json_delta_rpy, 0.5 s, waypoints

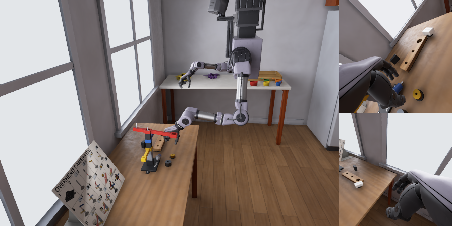R 460 -352 299, -8 46 -88, 99 17 0, 48, tips 15 16 124, 23 78 126, 5 79 125, -11 40 66, -27 38 59. L 462 352 130, 12 7 -99, -90 43 -7, 50, tips 15 -14 124, 23 -79 125, 5 -79 125, -11 -40 66, -27 -38 59. Base. Camera 178 1701 897, 19 -90 -38, -98 -19 -5

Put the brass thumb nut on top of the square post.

{"right": {"position": {"x": -0.1, "y": -0.1, "z": 0.0}, "thumb": {"thumb_x": 0.1, "thumb_y": -0.1, "thumb_z": 0.0}, "index": {"index_x": 0.5, "index_y": 0.0, "index_z": 0.0}, "ring": {"ring_x": -0.1, "ring_y": 0.1, "ring_z": -0.5}, "little": {"little_x": -0.4, "little_y": 0.4, "little_z": -0.4}}, "left": {"position": {"x": -2.8, "y": -5.7, "z": -70.5}, "rotation": {"roll": -3.9, "pitch": 6.5, "yaw": 25.2}, "thumb": {"thumb_x": 0.1, "thumb_y": 0.2, "thumb_z": 0.0}, "index": {"index_x": 0.2, "index_y": -0.1, "index_z": 0.0}, "middle": {"middle_x": 0.0, "middle_y": 0.1, "middle_z": -0.1}, "ring": {"ring_x": -0.1, "ring_y": -0.2, "ring_z": -0.3}, "little": {"little_x": -0.3, "little_y": 0.1, "little_z": 0.1}}, "base": {"forward": -0.1, "left": -0.2, "turn_left": 0.0}}
